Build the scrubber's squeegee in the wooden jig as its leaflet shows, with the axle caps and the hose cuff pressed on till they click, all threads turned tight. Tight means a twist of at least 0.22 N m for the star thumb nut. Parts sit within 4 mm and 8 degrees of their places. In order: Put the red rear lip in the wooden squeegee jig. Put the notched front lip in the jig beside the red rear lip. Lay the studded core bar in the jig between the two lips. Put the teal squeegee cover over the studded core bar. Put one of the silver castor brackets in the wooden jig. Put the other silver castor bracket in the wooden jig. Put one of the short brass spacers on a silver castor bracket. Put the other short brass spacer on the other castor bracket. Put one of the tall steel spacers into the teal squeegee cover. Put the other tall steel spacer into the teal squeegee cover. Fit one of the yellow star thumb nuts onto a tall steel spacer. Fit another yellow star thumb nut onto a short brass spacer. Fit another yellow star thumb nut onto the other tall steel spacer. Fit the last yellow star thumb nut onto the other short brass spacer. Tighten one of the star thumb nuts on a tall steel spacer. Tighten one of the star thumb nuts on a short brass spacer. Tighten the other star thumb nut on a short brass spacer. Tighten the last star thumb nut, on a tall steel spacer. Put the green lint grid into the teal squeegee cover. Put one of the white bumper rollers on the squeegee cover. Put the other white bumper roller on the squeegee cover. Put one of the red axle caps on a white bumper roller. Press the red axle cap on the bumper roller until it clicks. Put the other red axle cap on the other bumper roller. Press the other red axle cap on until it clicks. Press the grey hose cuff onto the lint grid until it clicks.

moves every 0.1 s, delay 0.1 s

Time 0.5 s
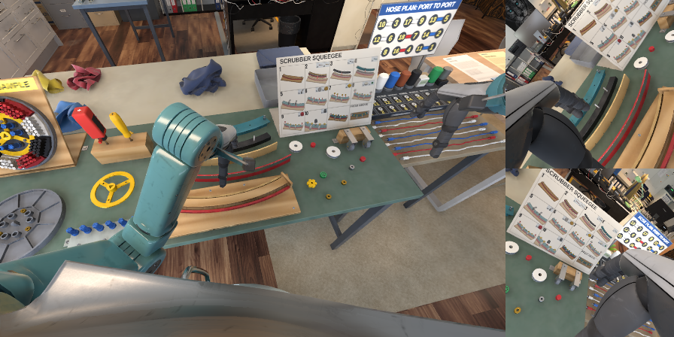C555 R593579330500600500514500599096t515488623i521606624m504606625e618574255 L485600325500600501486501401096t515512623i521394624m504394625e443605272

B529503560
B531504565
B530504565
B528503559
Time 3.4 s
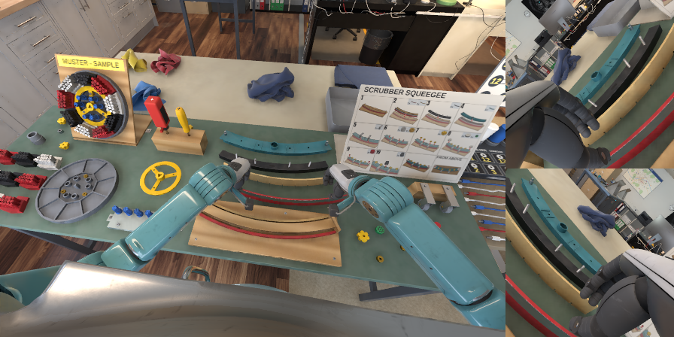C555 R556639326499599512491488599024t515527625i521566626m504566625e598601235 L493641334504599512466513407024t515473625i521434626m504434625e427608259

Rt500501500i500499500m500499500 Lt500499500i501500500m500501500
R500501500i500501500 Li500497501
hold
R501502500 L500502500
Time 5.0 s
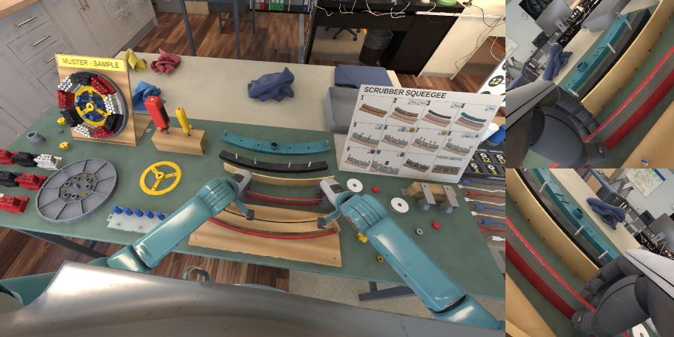C555 R556654326499599513491487599012t515533624i521560625m504559626e595603233 L493653334504599512465513407011t515466624i521441626m504440625e428609257

Rt500504500i500495500m500495500 Lt500496500i500506500m500505500
Rt500504500i500495500m500494500 Lt500496500i500506500m500505500
Rt500504500i500495500m500494500 Lt500496500m500505500
Rt499500500i500496500m500499499 Lt500499500i500503499m500503500
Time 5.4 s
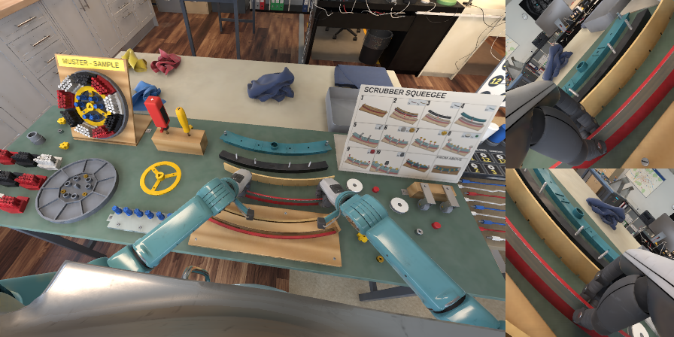C555 R556653326499599513491487599003t515536625i521554626m504554626e595603233 L493653334504599512465513407003t515463625i521446627m504445626e428609257

Rt502518493i499489495m500494496 Lt502482493i499514494m500505497
Rt504535482i498479489m501489493 Lt504465481i498524487m501510493
Rt507545471i498472482m501484490 Lt507455470i496531480m501515490
Rt507543472 Lt506456472i496531481
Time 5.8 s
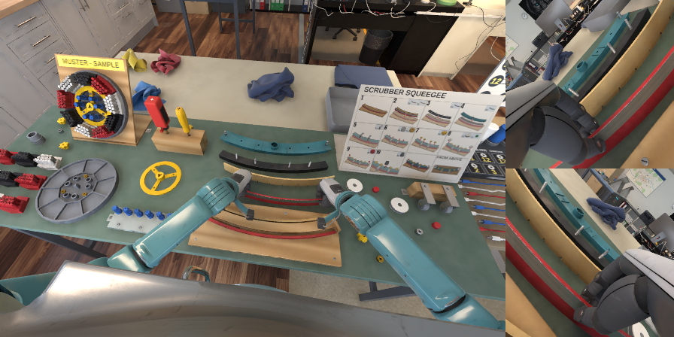C555 R556654326499599513491487599000t516539624i521552625m505553625e595603233 L493653334504599512465513407000t516461624i521447626m505447625e428609257

Ri497471482m500483490 Li497532480
hold
Lt507457472i497532481
hold
R500498500 L500498500
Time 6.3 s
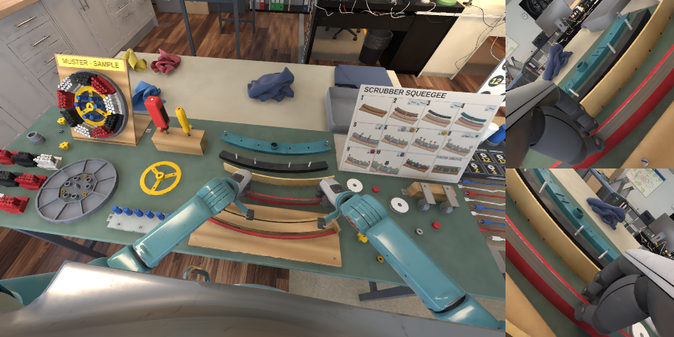C555 R556654326499599513491487599000t516540623i521553625m505553625e595603233 L493653334504599512465513407000t515460624i521447626m504446625e428609257

R499487499 L500487499
R498475496 L498475497
R493468487 L493469487e487498497
R487469476 L487470476e481498489
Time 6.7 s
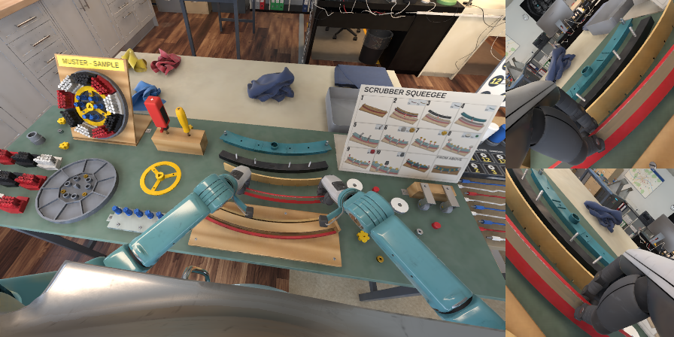C555 R554645324499599513491487599000t516540623i521553625m505553625e596602232 L492645332505599512465513407000t515460624i521447626m504446625e425608257

R481478466e503499481 L482478466e477498478
R478489460 L479489460e474497470
R477498458 L478498458e471494466
R478502460 L478503460
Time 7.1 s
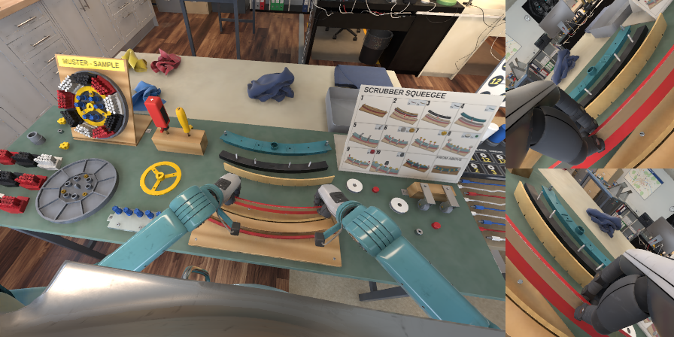C555 R546639308499599513491487599000t516540623i521553625m505553625e596603222 L484639316505599512465513407000t515460624i521447626m504446625e414607245

R483507468 L483507468
R488510478 L489510478
R494508489 L494508489
hold
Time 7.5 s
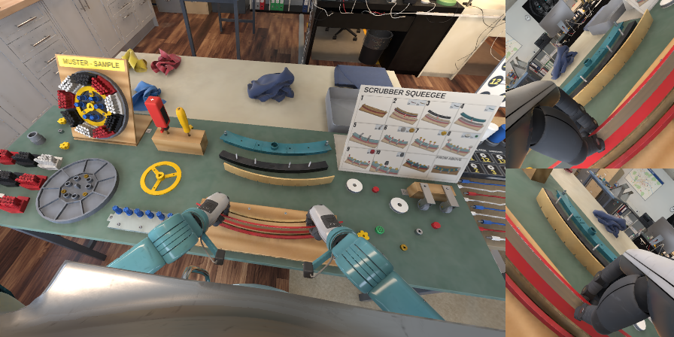C555 R541642298499599513491487599000t516540623i521553625m505553625e593604214 L478642306505599512465513407000t515460624i521447626m504446625e408604236

hold
hold
R501501500 L501501501
R502503500501500500500 L502503501501500500500
R501505500 L502506501
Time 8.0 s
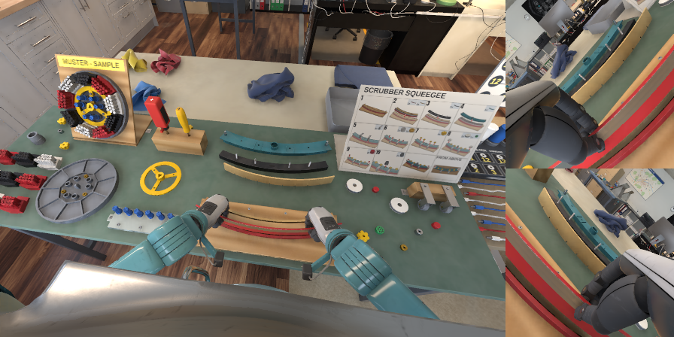C555 R541643298499599513491487599000t516540623i521553625m505553625e593603213 L479643307505599513465513407000t515460624i521447626m504446625e408604236

R500507501 L501508501
R500508502 L500507502
R500507504 L500507504
R500505504 L501506504
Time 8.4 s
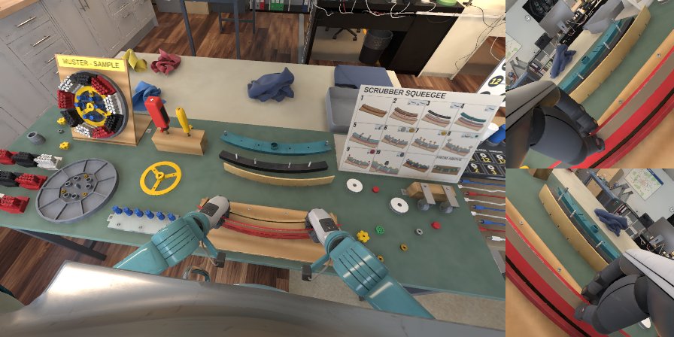C555 R541646299499599514491486599000t516540623i521553625m505553625e593604213 L479646307505599513465514407000t515460624i521447626m504446625e409605236

R501504503 L501504503
L500502501
R500501500
hold
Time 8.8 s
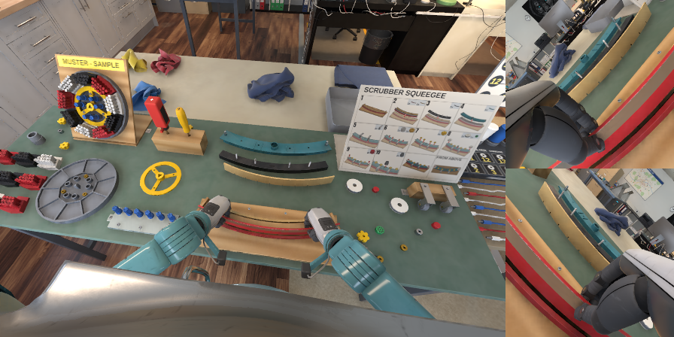C555 R541647300499599514491486599000t516540623i521553625m505553625e593604214 L479647308505599513465514407000t515460624i521447626m504446625e409605236

L500500500
hold
R500502500 L500503500
R499506499 L500506500
R499508499 L500508499
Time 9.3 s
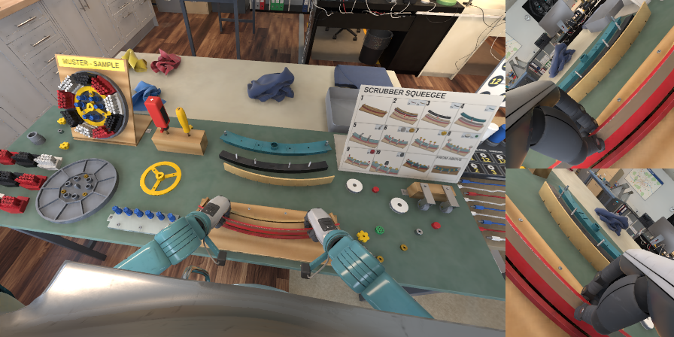C555 R541649299499599514491486599000t516540623i521553625m505553625e592604213 L479649308505599513465514407000t515460624i521447626m504446625e409605236

R500508499t504533483i498477488m500487493 L500508499t504466482i498526486m501512494
R500505500t501512496i499492497m500495498 L500506499t501488495i499509496m500504498
R500502500t500499500i500501500m499500500 Lt500501500i500499500m500499500
Rm498501500 Lt500501500i500499500m500499500
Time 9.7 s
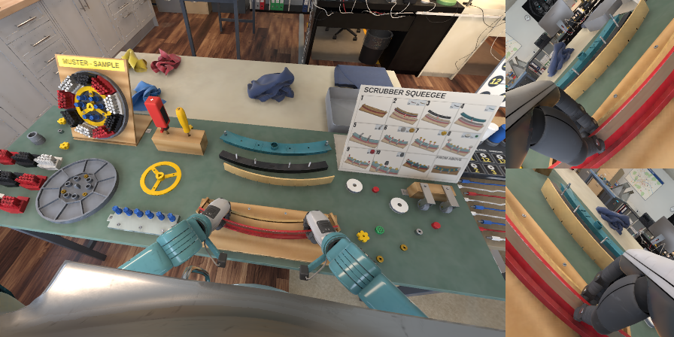C555 R541651299499599514491486599001t516538624i521554625m506554626e592604213 L479651308505599513465514407001t515462624i521446626m504445625e409605235

Rt500499499i500502499m499502499 Lt500501500i500498500m500498500
Rt500499499m500502499 Lt500501500i500498500m500498500
Rt500495500i500506500m500506500 Lt500505500i500493500m500494500
Rm499505501 Lt501506500i500492499
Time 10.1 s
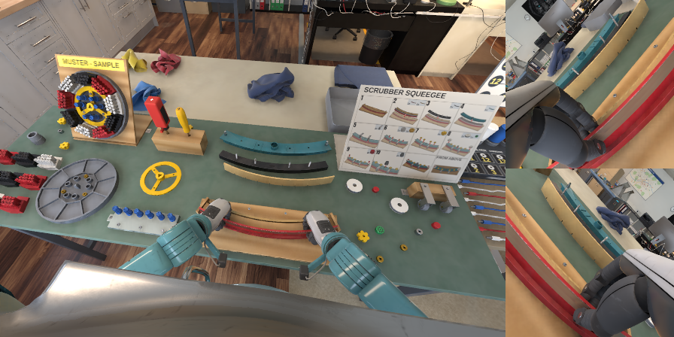C555 R541651299499599514491486599007t516535623i521557625m506557625e592604213 L479651308505599513465514407007t515464624i521443626m504442625e409605235

Lt500504500i500494499m500497500
Lt500501500i500499500
Rm499501500
Rt499500501
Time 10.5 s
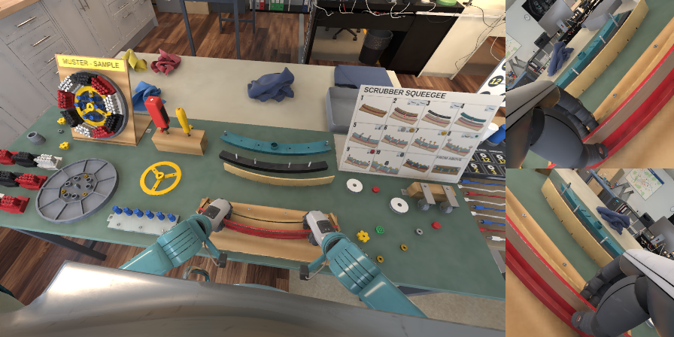C555 R541651299499599514491486599014t516532624i521561625m504561626e592604213 L479651308505599513465514407014t515468624i521438626m504439625e409605235

hold
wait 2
R500487501 L500487501
R501476504t500498500i500503500m500502500 L501475505t500503500i500497500m500497500
R504476520t500496500i500504500m500504500 L506475520t500504500i500496500m500496500
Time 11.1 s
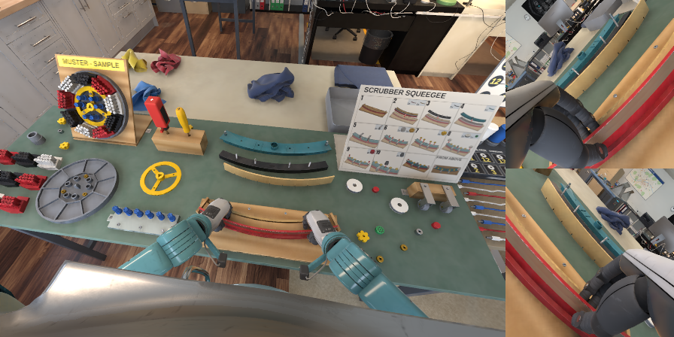C555 R541647300499599514491486599014t515532625i521561625m504561626e593604214 L479647308505599513465514407014t515468624i521438626m504439625e409605236

R508484536 L511483537500501500500
R510491546 L514491546e518505543
R510495549500501500500i500501500 L514495548
R510497548 L514498547
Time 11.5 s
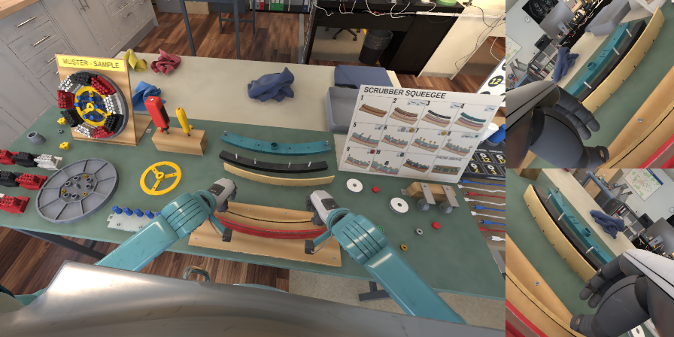C555 R545642315499599513491487599022t515528625i521565625m504565626e592605229 L483641323505599513464514408022t515472624i521435626m504435625e416607252

R510499547500500501500e498495539 L514499547
R510500548e498493539 L514500547499500500500
R510501546500500500500 L514501546
R508501538 L511502538
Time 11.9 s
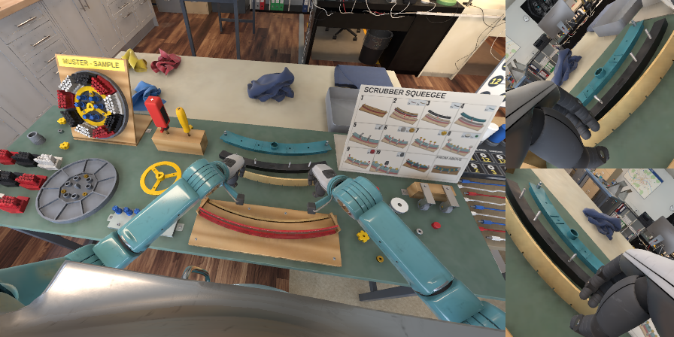C555 R549641335499599513492487599022t515528625i521565625m504565626e590602245 L489641344504599511464512407022t515472624i521435626m504435625e426605268

R506502528 L508502528
R503501515 L504501515
hold
L500500500
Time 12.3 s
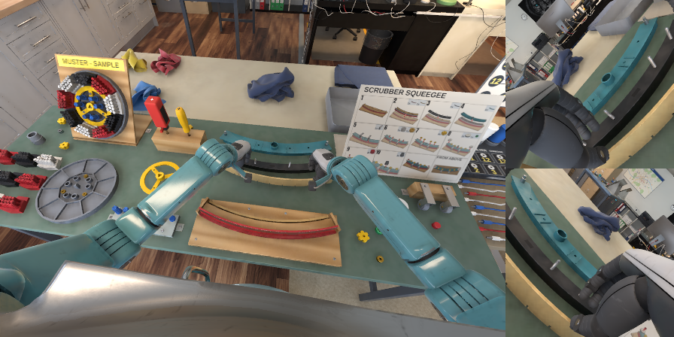C555 R551642345499599513492487599022t515528625i521565625m504565626e588601251 L492642354504599511464512407022t515472624i521435626m504435625e431603274

hold
hold
hold
R500512499 L501512500
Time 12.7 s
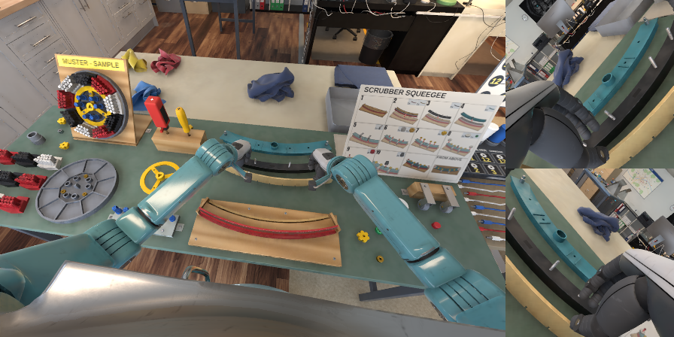C555 R551642345499599513492487599022t515528625i521565625m504565626e588601251 L492642354504599512464513407022t515472624i521435626m504435625e431603274

R500524499 L501524499
R500528499 L501528499
R500524500 L500524500
R500514500 L499515500
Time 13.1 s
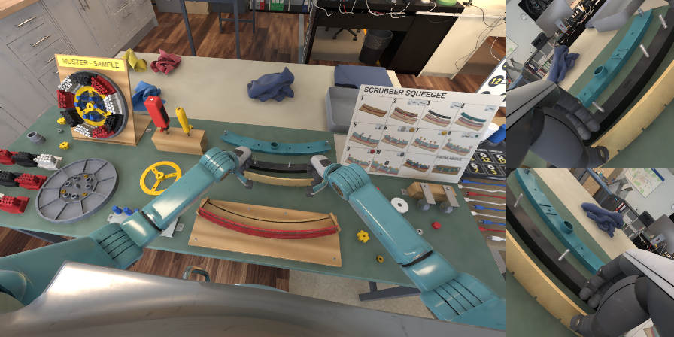C555 R551652345499599513492487599022t515528625i521565625m504565626e586602250 L493652354504599512464513407022t515472624i521435626m504435625e432604272

R500505500500501500500
hold
Rt500504500i500498500m500496500 Lt500498501i500504500m501503500
Rt500506500i500496500m500494500 Lt500496501i500506500m501505500
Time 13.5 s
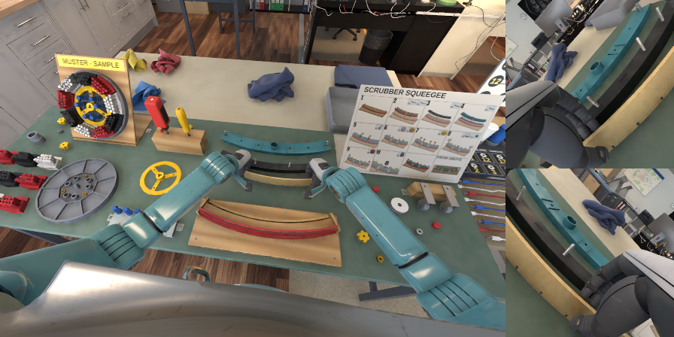C555 R551653345499599513493487599021t515529625i521565625m504565626e585603250 L493653354504599512464513407021t515471624i521435626m504436625e433605272

Rt500506500m500494500 Lt500495500i500506500m500505500
Rt500506499i500496500m500494499 Lt500494500i500506500m500505500
Rt500505499i500496500m500494499 Lt500494500i500506500m500505500
Rt500505500i500496500m500495500 Lt500495500i500507500m500505500
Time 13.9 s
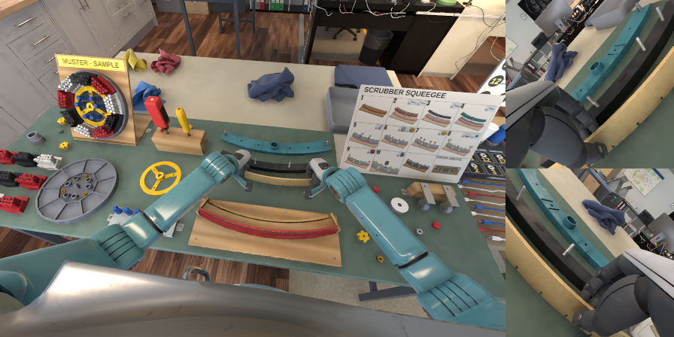C555 R551653345499599513493487599007t515536624i521560625m504556625e585603250 L493653354504599512464513407007t515465625i521443626m504442625e433605272

Ri500495500m500496500 Lt500494500i500507500m500505500
Rt500498500i500495500m500501500 Lt500496500i500503499m500505500
Ri500495500 Lt501491497i500509497m500503499
Ri500495500 Lt503472487i498519491m500508495
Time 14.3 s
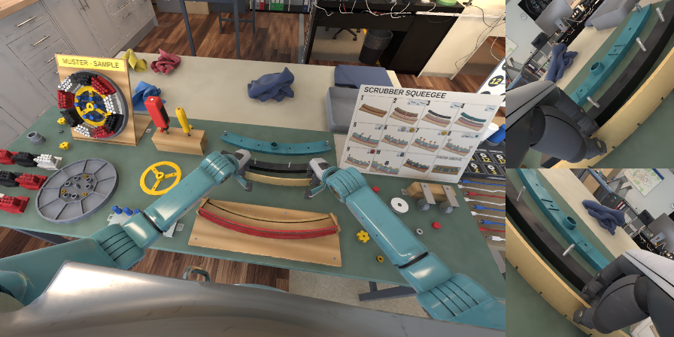C555 R551653345499599513493487599005t515536625i521555626m504556625e585603250 L493653354505599512464513407001t515464626i521448626m504447626e432605272

Rt502520493i499490495m500493497 Lt506457474i497528484m501512492
Rt505537483i498480489m501487494 Lt507453469i496531481m501513492
Rt507547471i497472482m501483491 Lt507454470i494533480m501515491
Rt507544472
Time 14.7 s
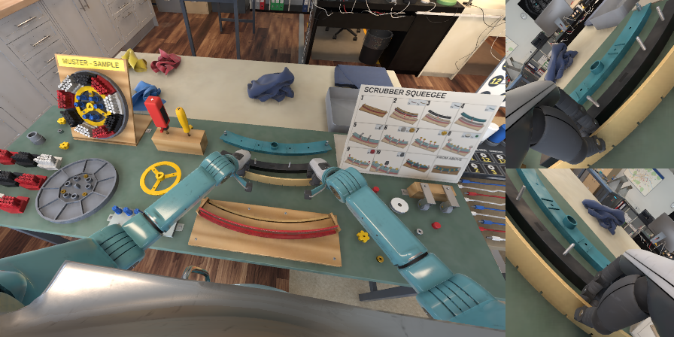C555 R551653345499599513493487599000t515540624i521553625m505554625e585603250 L492653354504599512465513407000t515460624i521448626m505447625e432605272

Ri498471482
Rt507542473
hold
R500497499 L500498500
R499486497 L500487497
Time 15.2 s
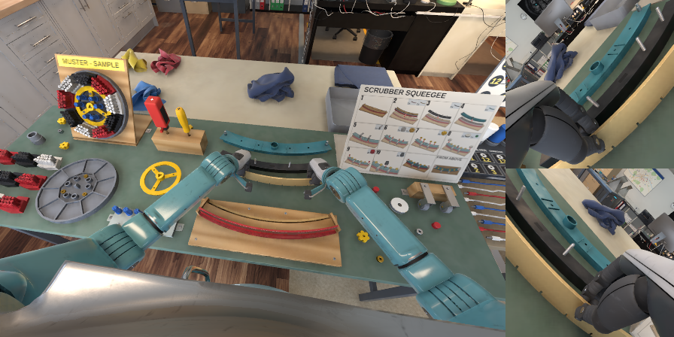C555 R551653345499599513493487599000t515540624i521553625m505554625e585603250 L493653354505599512464513407000t515461624i521448626m502447625e432605272

R498475492 L498475492
R494473477 L494473477
R489478463500499500500 L489477462e476504477
R487487454 L487486452e474505469
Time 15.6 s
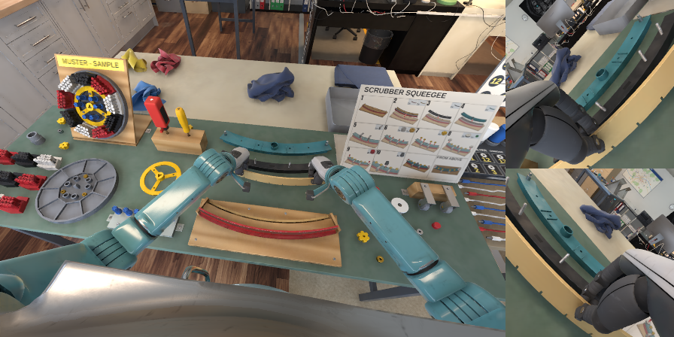C555 R548643336499599513492487599000t515540624i521553625m505554625e589603243 L490643345505599512464513407000t515461624i521448626m502447625e426606266

R486494451e508504466 L486494450e476505464
R486499450 L486499449500499500500e477504461
R486500452499499500500 L487500451
R489501459m500483490 L489502458
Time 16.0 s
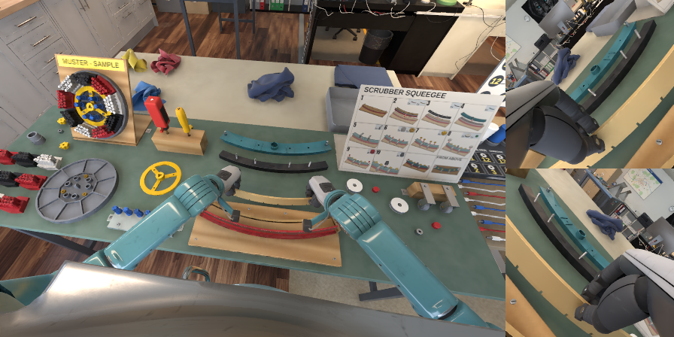C555 R543641316499599513492487599000t515540624i521553625m505554625e591605228 L484641324505599513465514407000t515461624i521448626m502447625e416607250

R491502469 L491502468
R495502484 L495502483i496534479m503516491
R499500495
L500500500
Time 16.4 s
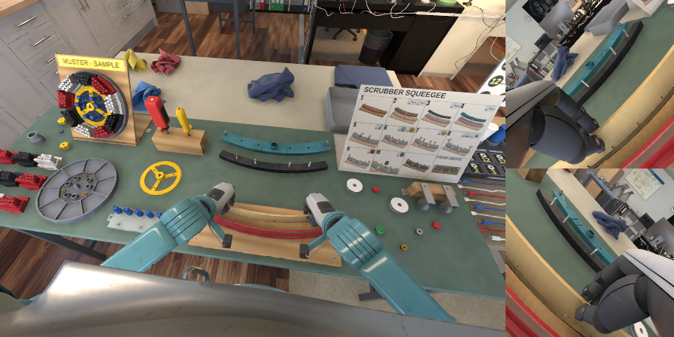C555 R540642307499599513491487599000t515540624i521553625m503554625e591605222 L482642315505599513465513407000t515460624i521448626m504447625e412606243

hold
R500500500
R500502500 L500501499
R500504500501500501500 L500503499
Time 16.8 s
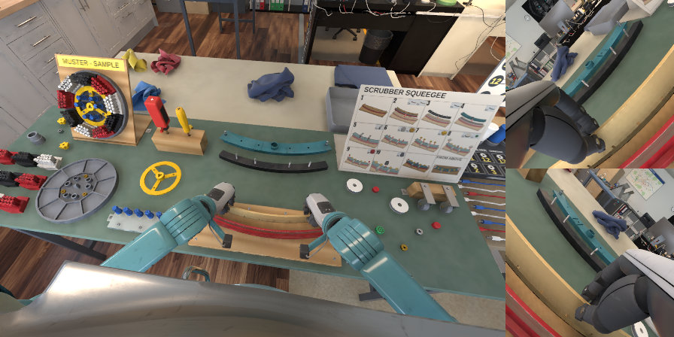C555 R540642307499599513491487599000t515540624i521553625m503554625e591605222 L482642315505599512465513407000t515460624i521448626m505447625e413606243

R500506500 L500506499
R500507500 L501507500
R500505502 L501505502
R501502504 L501502504
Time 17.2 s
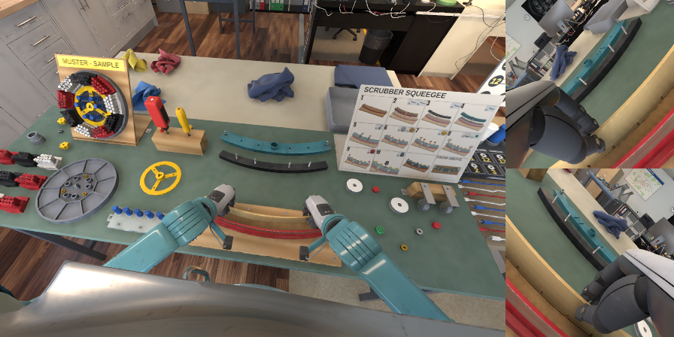C555 R540645307498599513491487599000t515540624i521553625m503554625e591605221 L482644315504599512465513407000t515460624i521448626m505447625e413607243

R500501504 L500502503
R500502502 L500503501
R500505500 L500505500
R500507500 L501506500
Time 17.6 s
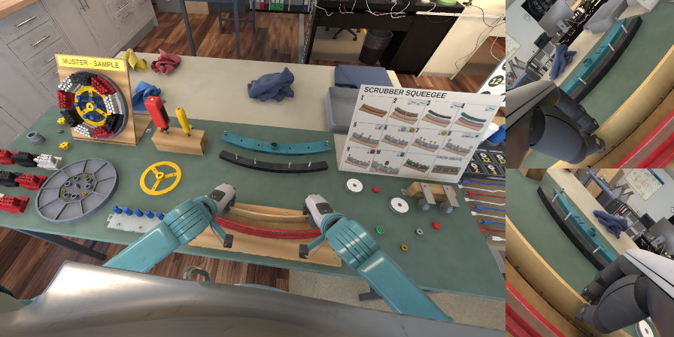C555 R541646308498599513491486599000t515540624i521553625m503554625e591605222 L482646316505599512465513407000t515460624i521448626m505447625e413607243

R500505500 L501505500
L500502499
hold
hold
